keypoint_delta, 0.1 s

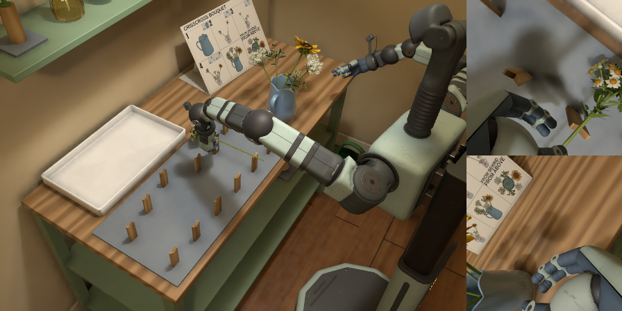R 391 999 1433, -93 18 -31, -10 70 71, 20, tips 13 23 104, 20 56 105, 5 55 106, -9 34 55. L -65 1076 1143, 45 58 68, 32 -82 48, 20, tips 12 -23 104, 20 -55 106, 6 -56 105, -8 -34 55. Base. Camera 1184, 0 71 70, 100 0 0

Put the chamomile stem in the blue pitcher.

R500500500501497497500503503t500501500i500500500m500501500r500500500 L507512508499501499499501499t500500500i500500500m500500500r500500499 B500500500
